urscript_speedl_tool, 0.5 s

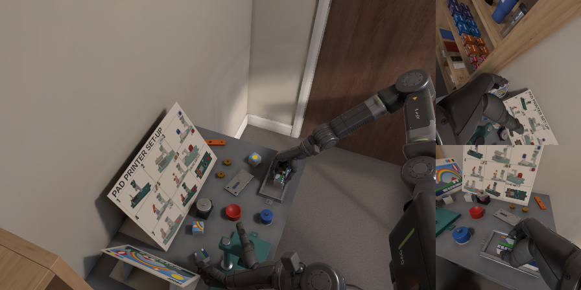R 197 1050 696, -21 85 -48, -92 -1 40, 16, tips 16 26 124, 15 69 125, 6 45 63, -10 42 56, -22 42 51. L -15 704 297, -52 23 82, 75 -32 57, 96, tips 15 12 123, 21 -106 124, 4 -106 125, -13 -107 122, -28 -104 102. Base. Camera 1903, -2 77 63, 100 3 0

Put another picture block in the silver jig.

speedl(in_tool([-0.012, -0.009, 0.021, 0.00, 0.00, 0.00]), a=5) # right
rq_move(254) # right
set_thumb([0.000, 0.000, 0.000]) # right
set_index([0.000, 0.000, 0.000]) # right
set_middle([0.000, 0.000, 0.000]) # right
set_ring([-0.002, 0.002, 0.001]) # right
set_little([0.000, 0.000, 0.000]) # right
speedl(in_tool([0.000, 0.000, 0.000, 0.00, 0.00, 0.00]), a=5) # left
rq_move(0) # left
set_thumb([0.000, 0.000, 0.000]) # left
set_index([0.000, 0.000, 0.000]) # left
set_middle([0.000, 0.000, 0.000]) # left
set_ring([0.000, 0.000, 0.000]) # left
set_little([0.000, 0.000, 0.000]) # left
set_base([0.000, 0.000, 0.000])
